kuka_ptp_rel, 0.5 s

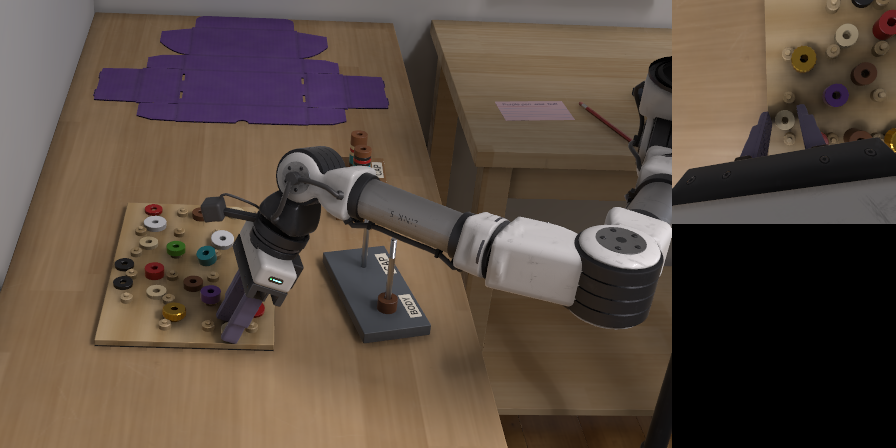R joints -76 92 89 102 106 74 -49, 789 241 25, 39 14 -91, 34 -94 0, 35. Torso joints 580. Base. Camera 570 1344 866, 7 -85 -52, -99 -12 6

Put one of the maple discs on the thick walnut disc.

PTP_REL {A1 0.02, A2 0.12, A3 -0.16, A4 -0.02, A5 -0.16, A6 0.11, A7 0.03}
GRIP(18.8)
